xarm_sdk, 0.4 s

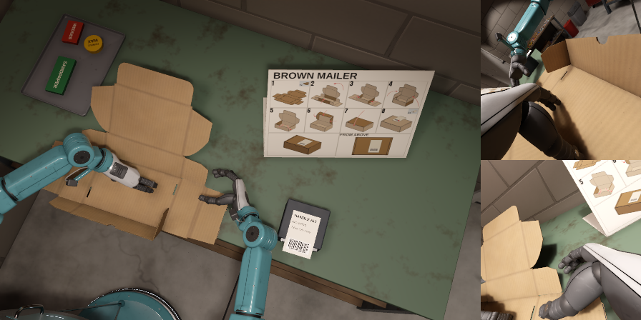R 588 -155 883, -4 92 -38, 96 -7 -27, 71, tips 15 4 125, 21 90 126, 4 90 125. L 531 61 835, 13 -1 -99, 4 100 -1, 94, tips 15 8 124, 20 -102 125, 2 -101 125. Base. Camera 324 -338 2173, 27 10 -96, 36 -93 0
right.set_servo_cartesian([588.3, -155.3, 882.7, -144.2, -62.1, 53.4])
right.set_gripper_position(630)
right.move_thumb(15.3, 3.9, 124.9)
right.move_index(21.2, 90.0, 125.6)
right.move_middle(4.1, 90.1, 125.3)
left.set_servo_cartesian([530.7, 61.4, 835.1, -179.6, 7.4, 177.5])
left.set_gripper_position(835)
left.move_thumb(14.6, 7.7, 123.9)
left.move_index(20.3, -102.3, 124.7)
left.move_middle(2.2, -100.9, 124.6)
base.move(0.0, 0.0, 0.0)

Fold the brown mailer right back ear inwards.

right.set_servo_cartesian([595.7, -119.3, 858.1, -138.5, -62.4, 47.7])
right.set_gripper_position(695)
right.move_thumb(15.3, -0.1, 124.9)
right.move_index(21.1, 93.0, 125.5)
right.move_middle(4.1, 93.8, 125.3)
left.set_servo_cartesian([526.9, 64.8, 821.0, -180.6, 6.4, 176.9])
left.set_gripper_position(806)
left.move_thumb(15.5, 5.5, 124.6)
left.move_index(21.4, -99.5, 125.9)
left.move_middle(4.4, -100.2, 125.4)
base.move(0.0, -0.1, 0.0)
